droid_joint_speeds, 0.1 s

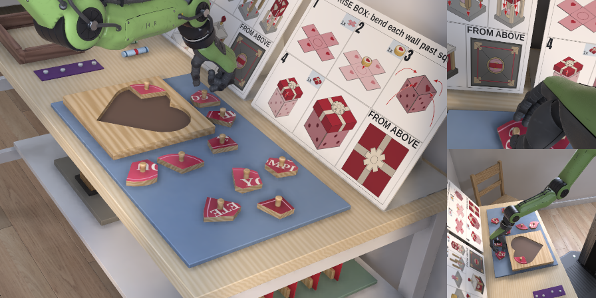R joints 29 6 56 -56 49, 634 -217 59, 6 36 -93, 72 -66 -21, 20, tips 15 29 124, 24 64 125, 6 64 125, -10 40 66. Torso joints 831. Base. Camera -519 -1012 795, 71 45 -54, 58 -81 9

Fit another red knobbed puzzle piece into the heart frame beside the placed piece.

[0.13, -0.01, -0.38, 0.14, 0.25, 0.85, 0.000, 0.000, 0.000, 0.000, 0.000, 0.000, 0.000, 0.000, 0.000, 0.000, 0.000, 0.000, 0.000, 0.000, 0.000, 0.00]
